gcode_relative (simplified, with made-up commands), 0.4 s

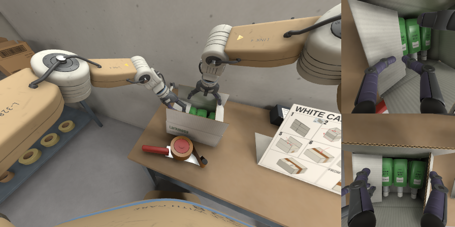R 543 -130 176, 32 -9 -94, -26 -97 1, 126, tips 0 -73 146, 0 80 143. L 509 -21 117, 3 -57 -82, -33 -78 53, 12, tips 0 16 146, 0 -13 146. Base. Head 4 48. Camera 97 5 563, 66 5 -75, 7 -100 0

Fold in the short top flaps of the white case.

T1 G91 G1 X3.5 Y13.6 Z-34.8 A0.0 B0.0 C0.0 S123.2
T1 M100 (index) 0.0 -5.0 1.5
T2 G91 G1 X0.8 Y0.4 Z-0.7 A0.0 B0.0 C0.0 S19.8
T2 M100 (index) 0.0 -2.3 1.4
